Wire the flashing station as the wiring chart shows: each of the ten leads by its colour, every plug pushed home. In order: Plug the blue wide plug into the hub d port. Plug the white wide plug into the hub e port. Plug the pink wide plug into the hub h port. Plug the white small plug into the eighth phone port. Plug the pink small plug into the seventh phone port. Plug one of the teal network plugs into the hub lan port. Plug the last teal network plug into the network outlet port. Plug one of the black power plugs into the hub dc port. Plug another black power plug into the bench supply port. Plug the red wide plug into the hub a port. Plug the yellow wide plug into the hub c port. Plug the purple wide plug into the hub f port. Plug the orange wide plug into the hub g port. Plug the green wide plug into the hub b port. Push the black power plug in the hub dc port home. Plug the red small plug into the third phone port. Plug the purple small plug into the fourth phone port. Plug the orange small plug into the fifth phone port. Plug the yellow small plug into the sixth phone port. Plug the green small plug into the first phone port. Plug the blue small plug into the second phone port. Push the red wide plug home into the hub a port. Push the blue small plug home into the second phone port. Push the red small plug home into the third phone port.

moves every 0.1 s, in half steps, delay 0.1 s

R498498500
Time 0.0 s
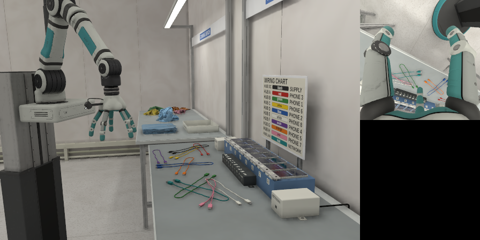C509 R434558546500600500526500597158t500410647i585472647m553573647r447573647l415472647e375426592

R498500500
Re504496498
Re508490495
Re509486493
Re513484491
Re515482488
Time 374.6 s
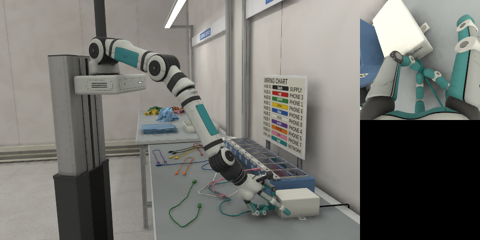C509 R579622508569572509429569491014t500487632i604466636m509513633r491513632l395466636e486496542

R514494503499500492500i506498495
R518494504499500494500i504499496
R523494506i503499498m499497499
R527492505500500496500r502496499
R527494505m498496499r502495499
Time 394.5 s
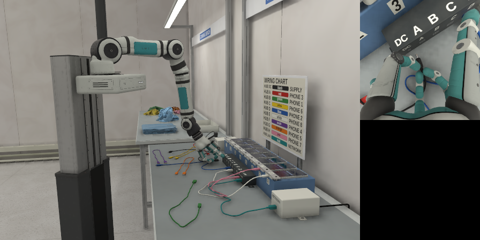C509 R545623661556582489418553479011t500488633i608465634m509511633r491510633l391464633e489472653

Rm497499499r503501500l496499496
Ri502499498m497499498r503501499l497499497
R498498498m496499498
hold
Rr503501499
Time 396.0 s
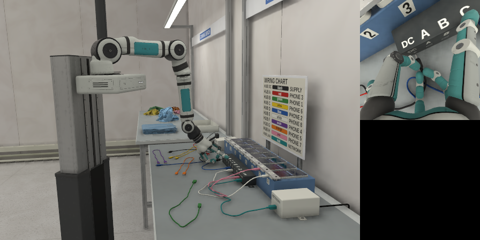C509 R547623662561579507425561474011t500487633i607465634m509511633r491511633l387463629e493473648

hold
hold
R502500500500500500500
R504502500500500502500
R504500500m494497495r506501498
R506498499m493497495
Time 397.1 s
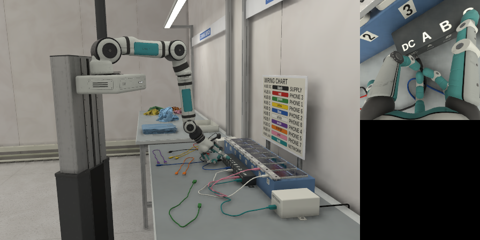C509 R549624662560580507424559474011t500487633i607465634m508511633r492511633l387463629e493474647

Rm493496495
Rr507500498
hold
Rm492496494
hold
R504496500
Rr508500498
R506494501
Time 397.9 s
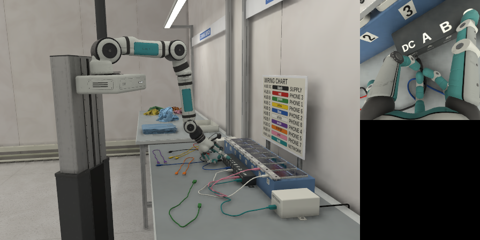C509 R549624662560580507424559474011t500487633i607465634m508511633r491511633l387463629e493474647

R508494501m492495494
R510496501i504499497
R508496501m492494493
Rr508499497
Ri503499497
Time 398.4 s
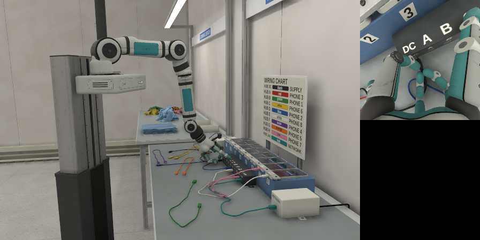C509 R549623662560580506424559474012t500487633i610464632m508512633r492511633l387463629e493474647

hold
Ri502499498m492493492
R508496501502504496500
R508494501502508496500r509498497
R510494501504510496500m491493492
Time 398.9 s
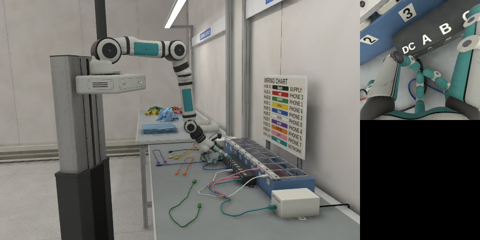C509 R550624662560579506424560475012t500487633i613463629m508512633r492511633l387463629e493474647

R510494501506510495500r509498496
R512494501503506494500m491492491
R516492502501502494500
R518492504r508497496
R522490504502500496500
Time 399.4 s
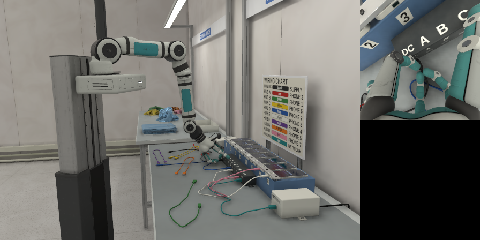C509 R551623662562578504424562481012t500487633i613463629m509512633r493512633l387463629e493475648

R522492502m490492491
R524490504r508496496
R524492504
R527492505m490490490r508495495
R527496505
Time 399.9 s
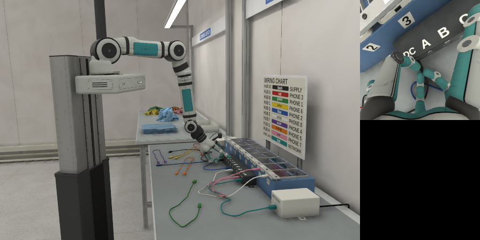C509 R552623662562578504424562481012t500488632i613463629m508513633r492513633l387463629e493475647

Rm491489490
Rt500498502m491488490r509494495
Rr509493495
Rm490487490r509493494
Rt500497502
R524496504t500495502m492489490r508495494
R510498501t500490503m494492491r505498495
R498498500t500488503m496493491r504500495
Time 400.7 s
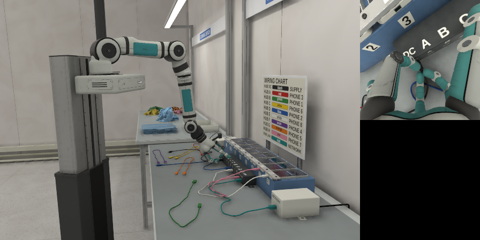C509 R552623662563578504424562481012t500487631i613463629m508513633r492512633l387463629e493475647

R498496500t500488503m496495492r503501496
Rt500490503m496497493r503503497
Rm496498494r502504498
Rt500492504m497499495r502504499
Rm497500496r501504500
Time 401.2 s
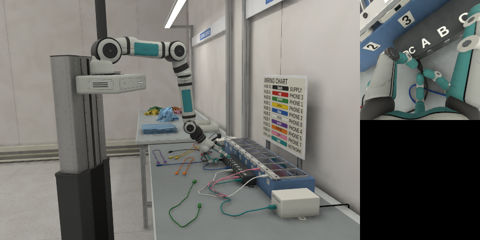C509 R551623662564577504425563481019t500479631i613463629m510511630r491513629l387463629e493475648

Rt500494504m497500497r501504501
R502496500t500492504m499503498r498507502
R506494499t500490504m501506500r496508503
R508494501t500490504m502506500r495508503
R508494501t500490504m503506501r495507502
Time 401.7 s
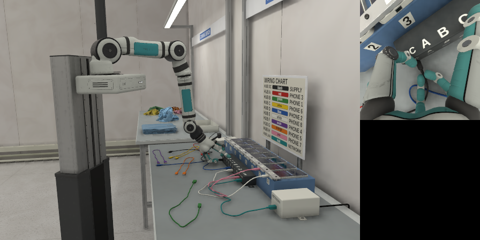C509 R551622662564577504425563481028t500475631i613463629m510516628r489520631l387463629e493474648

Rm504503504r496504502
Rt500492505
Rr497501502
Rm501500501
Rt500493506r498500501
Rt500493506r498499501
hold
Rt500493506r499499500
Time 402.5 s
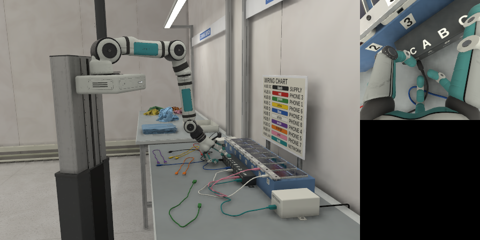C509 R552622662564577504425563481036t500475632i613463629m514520632r484522633l387463629e493474648

R506498501t500493506r500499500
R504496500r500498500
R504494500r501498499
R504492500t500493505r502499499
R502484500
R498476498
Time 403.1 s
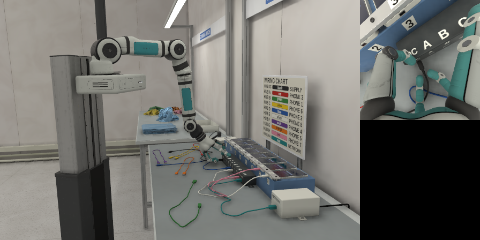C509 R552620662564577504425563481036t500472635i613463629m514520632r485521633l387463629e493473648

R490470497t500501500
R477468494t500506496
R469470493t500506495
R471472495t500504496
R482482498
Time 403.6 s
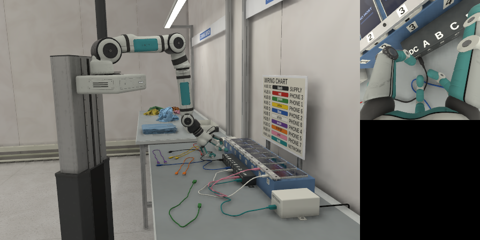C509 R547612661564577504425563481035t500474633i613463629m514520632r485521633l387463629e491463649

hold
R498498498
hold
hold
B497506500
B493516500
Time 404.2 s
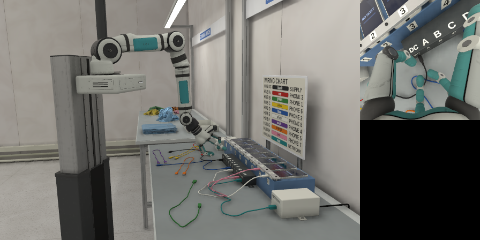C509 R546612661564577504425563481034t500475633i613463629m514520632r485521633l387463629e491463649

B490525500
B487531500
B486533500
B488530500
B491522500
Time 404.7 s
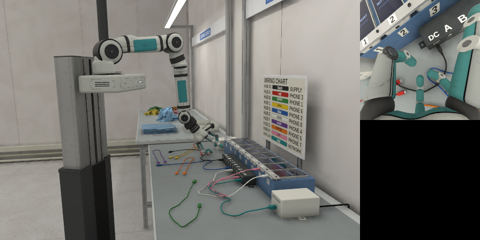C509 R543612678564577504425563481034t500475633i613463629m514520632r485521633l387463629e489463664

B495512500
hold
hold
hold
hold
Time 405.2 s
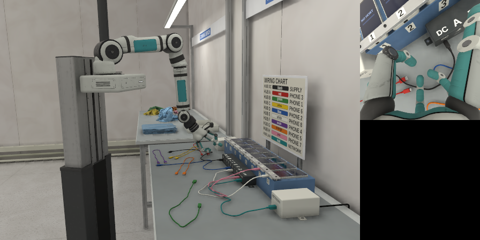C509 R543611682564577504425563481034t500475633i613463629m514520632r485521633l387463629e488462670

hold
hold
hold
hold
R481490512500508500500t500501500m499499500r501498500
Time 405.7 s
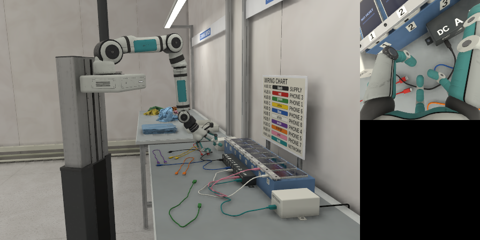C509 R543612682564577504425563481034t500475633i613463629m514520632r485521633l387463629e488463670

R464484526500516502500r500499499
R463486528500522502500t500503498i498501502m498497498r502497498l503501503
R468492523500526502500t500500499i500501500m501500500r500499500l500501500
R474492521500528502500t500502499i499501501m499498499r501498499l501500501
R474492519500530504500t500500501i501500499m500500501r500500501l499500499
